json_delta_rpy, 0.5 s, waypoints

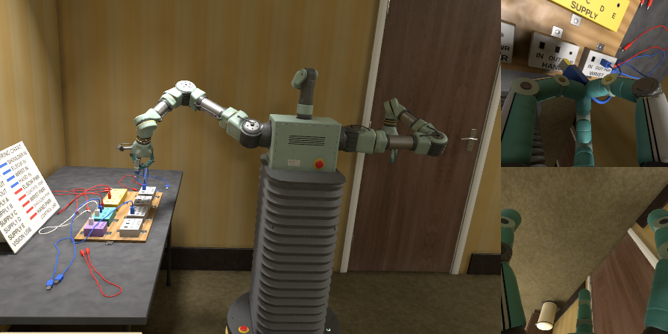R 231 -474 274, 0 0 -100, 100 0 0, 142, tips 0 -82 147, 71 41 147, -71 41 147. L 94 690 198, 39 17 -90, 53 76 37, 1, tips 0 10 133, 6 -3 130, -7 -6 133. Base. Camera -1632 384 719, 96 -10 -27, -8 -99 7

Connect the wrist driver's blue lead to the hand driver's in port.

{"right": {"position": {"x": 0.6, "y": 0.8, "z": 0.2}}, "left": {"position": {"x": -11.4, "y": 0.3, "z": -86.8}, "rotation": {"roll": -10.4, "pitch": -8.4, "yaw": 10.9}, "grip": 0.00, "thumb": {"thumb_x": 0.0, "thumb_y": -6.5, "thumb_z": -4.0}, "index": {"index_x": -4.0, "index_y": 2.0, "index_z": -2.5}, "middle": {"middle_x": 8.5, "middle_y": 6.5, "middle_z": -6.5}}, "base": {"forward": 0.0, "left": 0.1, "turn_left": 0.0}}
